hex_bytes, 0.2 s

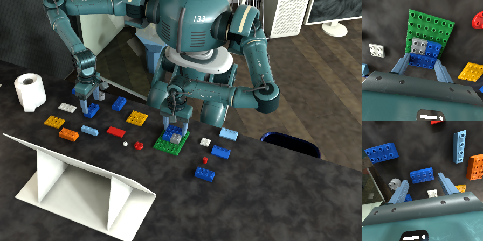R -303 1119 1215, 0 100 0, -37 0 -93, 76. L 28 1137 1105, 0 100 -1, -93 0 37, 62. Base. Camera 1169, 3 70 71, 100 -4 0

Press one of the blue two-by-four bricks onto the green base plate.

800800800800800800502801801835800800800858800800800
